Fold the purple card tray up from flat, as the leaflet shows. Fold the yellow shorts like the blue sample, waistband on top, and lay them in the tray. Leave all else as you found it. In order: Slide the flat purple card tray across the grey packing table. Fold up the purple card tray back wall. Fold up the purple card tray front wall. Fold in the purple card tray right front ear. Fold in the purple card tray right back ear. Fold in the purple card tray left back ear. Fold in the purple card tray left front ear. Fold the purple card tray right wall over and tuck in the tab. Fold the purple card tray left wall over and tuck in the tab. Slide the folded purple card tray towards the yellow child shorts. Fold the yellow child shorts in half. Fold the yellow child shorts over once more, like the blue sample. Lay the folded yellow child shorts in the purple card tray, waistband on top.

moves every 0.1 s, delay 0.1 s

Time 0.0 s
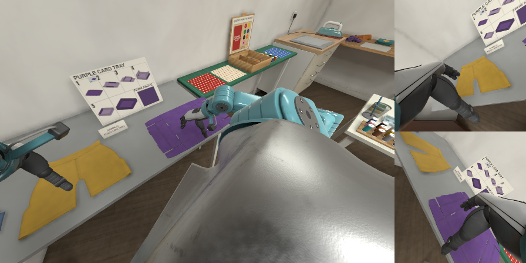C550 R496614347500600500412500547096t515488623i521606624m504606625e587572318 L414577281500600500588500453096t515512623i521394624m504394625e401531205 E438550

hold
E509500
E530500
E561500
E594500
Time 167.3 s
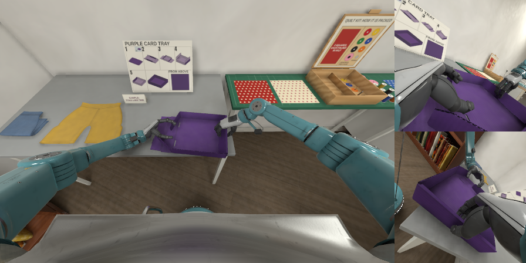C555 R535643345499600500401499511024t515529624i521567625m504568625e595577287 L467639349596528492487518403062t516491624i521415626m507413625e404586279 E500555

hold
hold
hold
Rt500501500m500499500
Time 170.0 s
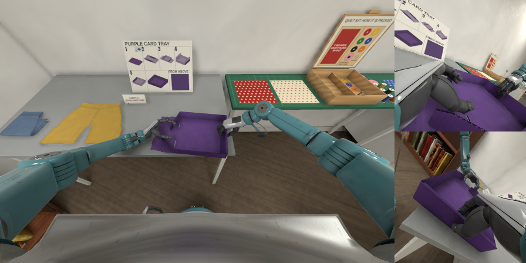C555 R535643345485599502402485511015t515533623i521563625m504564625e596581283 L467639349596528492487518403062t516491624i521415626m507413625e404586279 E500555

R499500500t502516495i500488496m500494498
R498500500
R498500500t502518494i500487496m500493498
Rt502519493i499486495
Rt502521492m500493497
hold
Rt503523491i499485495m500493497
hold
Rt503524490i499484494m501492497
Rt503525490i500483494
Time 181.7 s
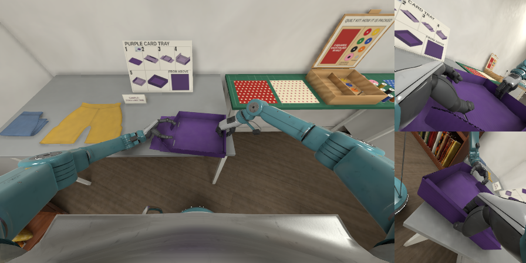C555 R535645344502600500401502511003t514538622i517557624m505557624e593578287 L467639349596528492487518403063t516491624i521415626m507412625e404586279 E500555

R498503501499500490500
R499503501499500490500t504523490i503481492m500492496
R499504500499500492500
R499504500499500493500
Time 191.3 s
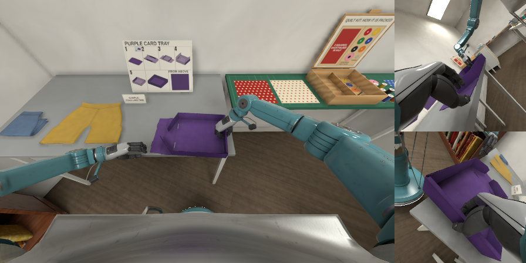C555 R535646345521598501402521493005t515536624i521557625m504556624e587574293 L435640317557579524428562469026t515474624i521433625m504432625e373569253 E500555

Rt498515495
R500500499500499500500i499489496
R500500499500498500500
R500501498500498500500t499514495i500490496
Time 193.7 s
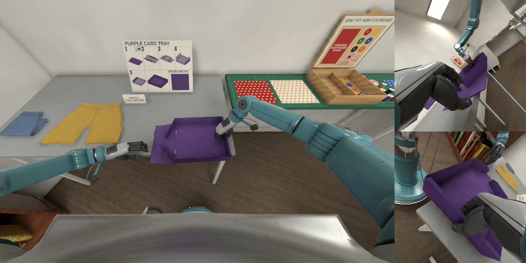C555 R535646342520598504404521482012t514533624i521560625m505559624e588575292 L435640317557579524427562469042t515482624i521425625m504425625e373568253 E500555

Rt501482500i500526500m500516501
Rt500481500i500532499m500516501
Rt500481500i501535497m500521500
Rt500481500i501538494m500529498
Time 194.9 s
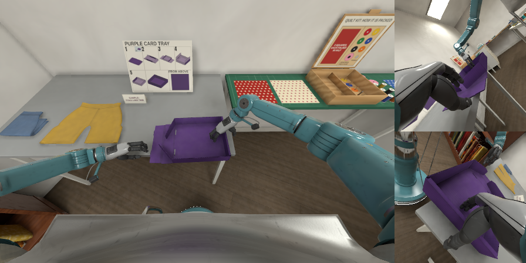C555 R535644342519598504403519482091t515496624i521600625m504605623e588574292 L435640317557579524428562469042t515482624i521425625m504425625e373569253 E500555

R500488499500503499500i500498500m500502501 L506505500500487500500
R500479500500504499500m500494502 L507506499500485500500
R499474500500506500500i500501500m501489501 L507506499500485500500
R497474500500508501500m501490501 L507506499500485500500
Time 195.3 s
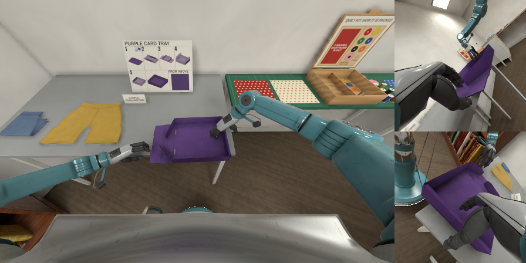C555 R535637341520598503403520488089t515496624i521596625m504604625e592571292 L438643317550579536436562454042t515482624i521425625m504425625e373571247 E500555

R492478500500510502500 L507506500501485500500
R486484500500513503500m500497500e504494500 L507506499501486500500
R481489499500516503500e502496501 L505507499500489500500
R478493499500516503500 L503509499
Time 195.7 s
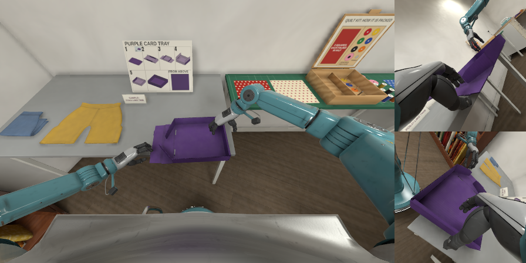C555 R529629341516599500402516506086t515496624i521597625m504597625e594569292 L440646317542579545446562443042t515482624i521425625m504424625e375577239 E500555

R475496498500516503500 L501511500
R472498498501517503500 L500512501
R471500497501517503500 L500511500
R471500497500516503500 L500508500
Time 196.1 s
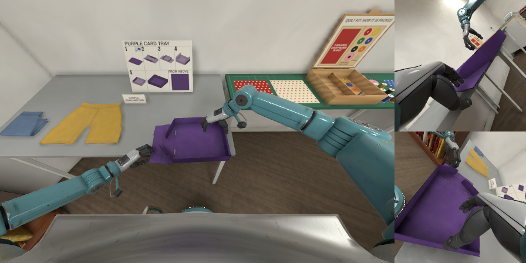C555 R520628340513599497405513527086t515496624i521597625m504597625e593570292 L441650317542579545447562442042t515482624i521425625m504424625e377579239 E500555

R470500497500516503500 L500506500
R470500497501516503500 L500506500
R471500497501517503500 L500505500
R471500497501517503500
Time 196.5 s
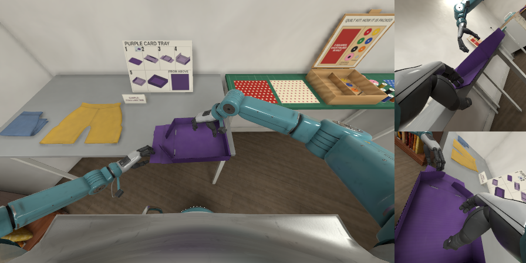C555 R507628339508600496413509549086t515496624i521597625m504597625e587573293 L441652317542578546447562442042t515482624i521424625m504424625e378581239 E500555

R471500498500516503500
R470500498500516503500
R470501497501517503500 Lm500501501
R471500497501517503500
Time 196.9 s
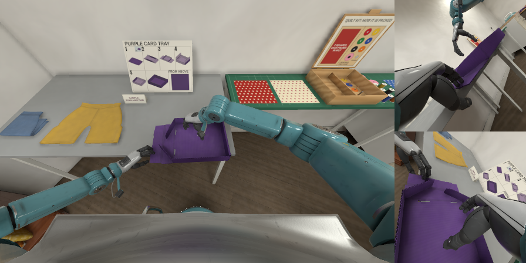C555 R494628338502600494428505569086t515496624i521597625m504597625e578578294 L441652317542578546447562443043t515482624i521424625m504424625e378581239 E500555

R471500497501516503500
R471500497501516503500
R471501497501516503500
R471500497500516503500e469505497
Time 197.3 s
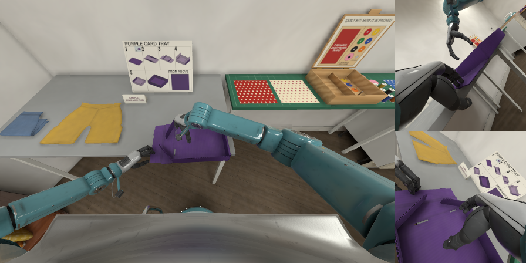C555 R481628337496600496446502584086t515496624i521597625m504597625e567583293 L441652317542578546447563443043t515482624i521424625m504424625e378581239 E500555

R470500497500517503500e467504497
R470501497501517503500e466502496 L500503500
R471501496501516503500e467496499 Lm500502501
R471499497501516503500e468488503
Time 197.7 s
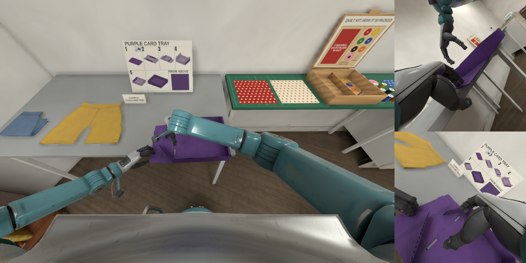C555 R469628335491600497468500595086t515496624i521597625m504597625e553585292 L441652317542578546447563443043t515482624i521424625m504423625e378582239 E500555

R471502497501515503500e466485504
R471507497500514502500e465486500
R475513498500511502500e467493493
R480517498501508501500
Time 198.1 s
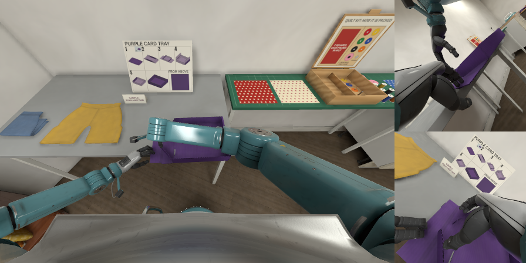C555 R456630334487599500489498599086t515496624i521597625m504597625e538579292 L441652317542578546447563443043t515482624i521424625m504424626e378581239 E500555

R488521498501505501500
R495525499
R499524501 Lm501503499
R500519501
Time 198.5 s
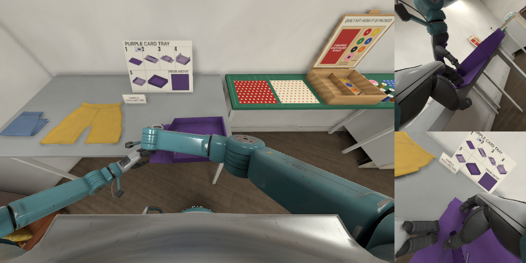C555 R452640334486599502496498600086t515496624i521597625m504597625e530580287 L441652317542578546447563443043t515482624i521424625m504423626e378582239 E500555

R500512500
R501505500 Lm500503500
hold
Lm500504500
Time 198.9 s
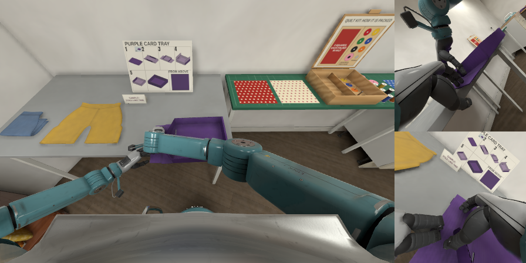C555 R452644334486599502496498600086t515496624i521597625m504597625e528582285 L441652317542578546447563443043t515482624i521424625m504423625e378582239 E500555

hold
L500504500
L500506500
R502501501
R505501503 L499506499
R508502505
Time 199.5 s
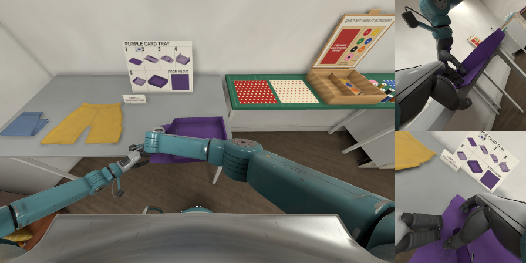C555 R452644334486599502495497600086t515496624i521597625m504597625e529582286 L441652318543578547447563443043t515482624i521424625m504423625e378582240 E500555

R511501505
R513501505 Lm500505500
R514501506
R514501506e514500507
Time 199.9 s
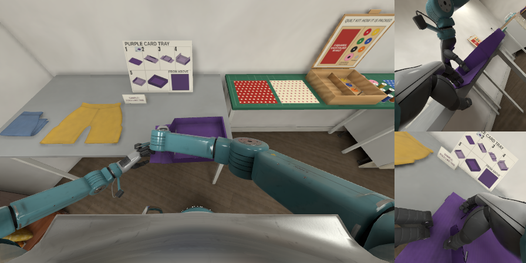C555 R457644336486599502495497600086t515496624i521597625m504597625e533583287 L441652317543577547447563443043t515482624i521424625m504423625e378582240 E500555

R514501505
R515501504 Lm499506500
R515502503
R515502503 Li500501501
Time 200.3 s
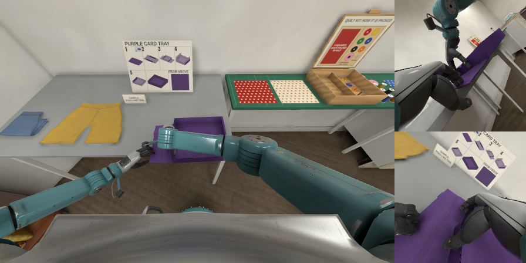C555 R463644338486599502495497600086t515496624i521597625m504597625e539584289 L441652317543577547447563443043t515482624i521424625m504423625e378582239 E500555

R515502503
R514502502
R512502501 Li500500499m500507499
R510502501 Li500500499
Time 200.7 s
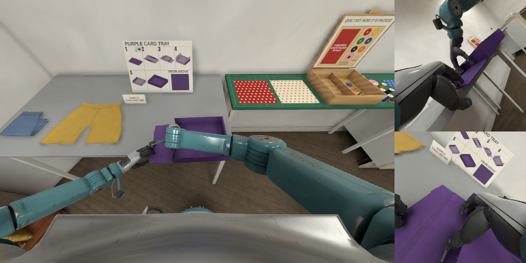C555 R470645338486599502495497600086t515496624i521597625m504597625e547585290 L441652317543577547447563443043t515482624i521424626m504423625e378582240 E500555

R510502501
R508502501 L499506500498499502500
R505503501m499500500 Lm501507499
R502504501
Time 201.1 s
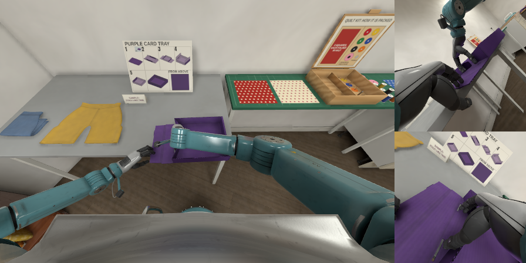C555 R473646339486599502495497600086t515496624i521597625m504597625e550586290 L441652317542578547447563443043t515482624i521424625m504424625e378582239 E500555

R500504501t500501500
R500505501
R500506500
R500507500
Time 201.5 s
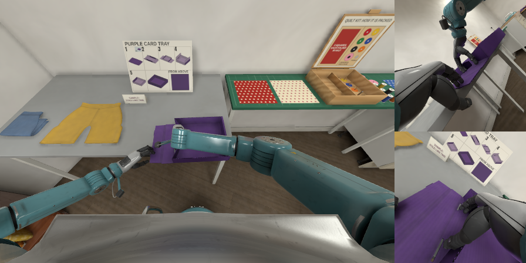C555 R473647339486599502496497600085t515497624i521597625m504596625e550586290 L441652318542578547447563443043t515482624i521424625m504424625e378582239 E500555

hold
Rm501502501
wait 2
R500507499498500500500 L501503498499504499500m500507500
R500508499496500500500t500501501 L503499498500507498500
R500509500495500500500m501503501 L505496498501508498500
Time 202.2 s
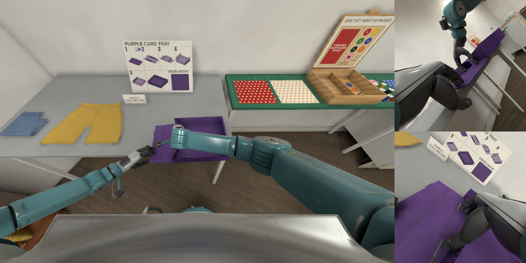C555 R473647339486599502496497600085t515496624i521597625m504596625e550586290 L441652317543577547447564444043t515482624i521424625m504424625e378582240 E500555

R500509500495500500500 L505494499502509497500
Rm501503502 L507494501503511497500m500499499
Rt500500499 L510497501502514497500m500495500
L512499501501516497500m500494500
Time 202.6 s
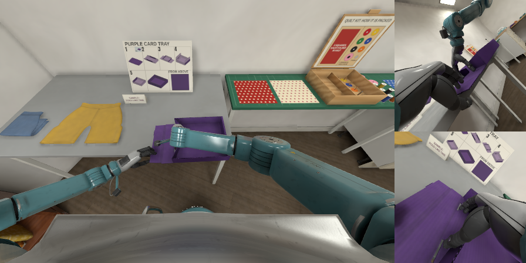C555 R473647340487599501496499600084t515497625i521597625m504596624e549586290 L444650317552574543442568454040t515482624i521424625m504430625e378580245 E500555

Rm501504502 L511499501501515497500
Rt500499500 L507496501501509498500
Rm501505502 L503492501
L500486501499501501500
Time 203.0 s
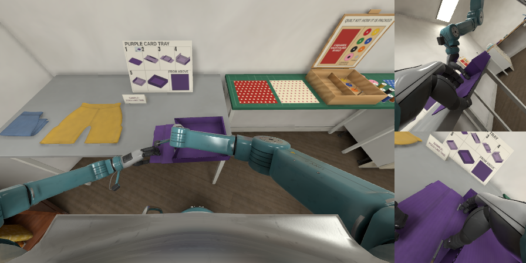C555 R473647340487599501497499600084t515497624i521597625m504596625e549586290 L449648316562571533437571467042t515482624i521424625m504424625e380581252 E500555

Rm502506502 L500481501499500502500
L502479503498500503500
L504479507498500503500
R501510499m502506502 L505481518498500504500
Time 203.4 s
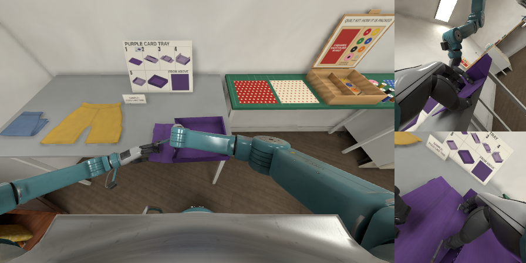C555 R473646340487599501497498600084t516497624i521597625m504596625e549586290 L449641316561573532435568466043t515483624i521424625m504424625e376575252 E500555

L506484528498500504500
Rt499499500m502507502 L507485537498499504500t500497500
L507487541497498504500
L507488545497497504500t500496500
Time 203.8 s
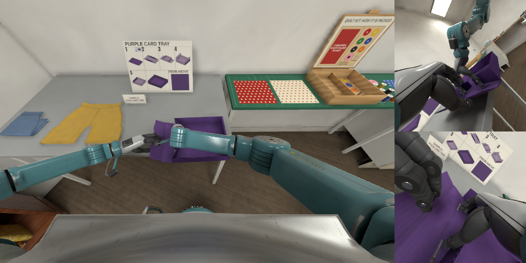C555 R473646340487599501497498600085t516497624i521597625m504596626e549586290 L451634326556577530431564464045t515485624i521424625m504424625e376571258 E500555

L507489547498497504500t500495500
L508489547498498504500t500494500
Rm501508501 L509490547497498504500e518487537
Re500498502 L511490544497497504500t500494500
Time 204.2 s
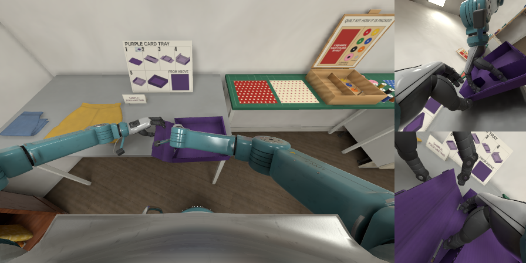C555 R473646340487599501497498600085t515496624i521597625m504596626e549586290 L455629348550582529429557459044t515484625i521424625m504424625e384567275 E500555

L513490539498497505500
L516491530497497505500
Rt500501500m502507500 L519491521496498506500
L520493513496499506500t500496499
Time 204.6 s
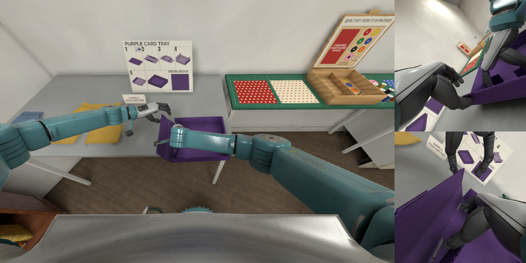C555 R473646339487599501497498600086t515496624i521597625m504598626e549585291 L461625362543586527427550454043t515482625i521424625m504424625e392561287 E500555

L521494508497499506500
L519496505497499505500
Rt500499500m501505501 L517498503497500504500
L514500502498500503500
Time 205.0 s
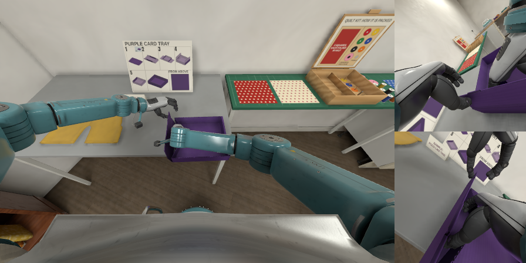C555 R473647339487599501497498600086t515497625i521597625m505599625e549585291 L468622364536590523424543451042t515481624i521424625m504424625e396555292 E500555

L511500502499500502500
Rm500504502 L506500501499500501500
Rm500503502 Lt501498500
hold
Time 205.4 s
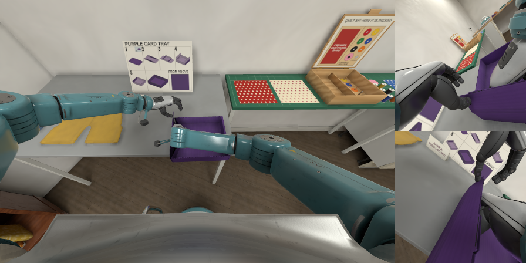C555 R473646339487599501497498600087t515496625i521597625m505599625e549585291 L472622364533592521422539451041t514481624i521424625m504424625e399552295 E500555

Rm500503502 Lt501499500
Rm500502502 L499501501i500502500m500502500
L495501500500501500500t501497500i500501500m500501500
Rm500502501 L491502499501502499500t501492499i500504500m500502500
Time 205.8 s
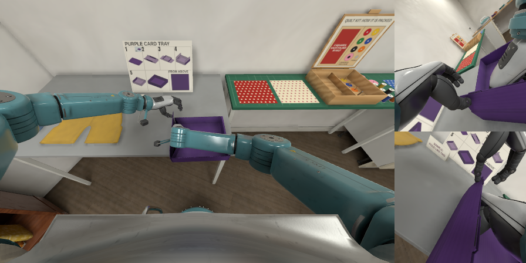C555 R473646339487599501496498600086t515496625i521597625m504599626e549585291 L472622364533592521422539451041t514481624i521425625m504425625e399552295 E500555

Rt500505501i500497501m500499500 L485502498501503498500t501493499
Rt500507501i500495501m500498500 L480502497501504497500t501493499i500503500m500502500
L477502496502505496500t501495500i500503500m500502500
Ri500498500 L477503494502506496500t501503500i500499500
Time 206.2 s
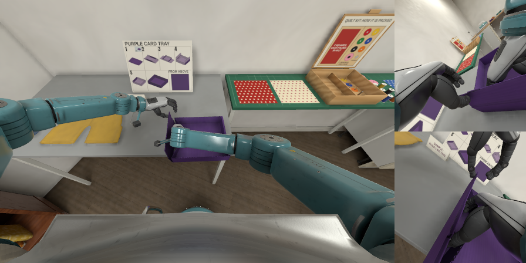C555 R473647339487599501496499600081t516500625i521593626m504599624e549585291 L464622362538590521421544457031t515475624i521429625m504427625e394555291 E500555

Rt500503500i500501500 L476503492502507495500t501505501i500499500
Rt500501500 L477504491502507495500
Rt499499499i500502499 L477505490502506495500t501503500
Ri500502499 L478504489502506495500t500501500
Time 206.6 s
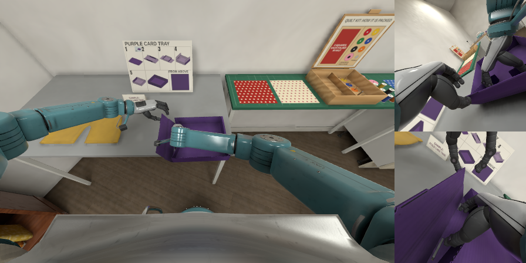C555 R473647339487599501496499600080t516501625i521594626m504599624e549585291 L456623359545587520420549465036t515480625i521428625m504428625e391559287 E500555

Rt499498499 L479504487502506494500t500499500
Rt500498500i500502500 L481503485502506494500
L481504484501506495500
L481504485501506495500
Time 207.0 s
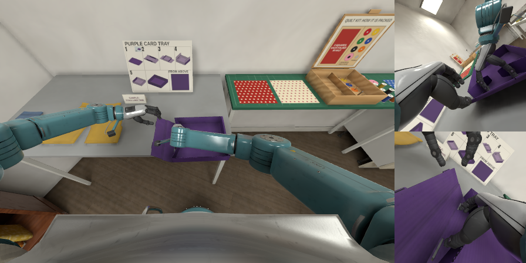C555 R473647340487599501496499600083t515499625i521596626m504598624e549585291 L446624352555582518422558474036t515479625i521428625m504428625e387563281 E500555

Rt500499500 L485506483502505494500
L488509481502504493500
L491510481501504493500
L493509483501504494500
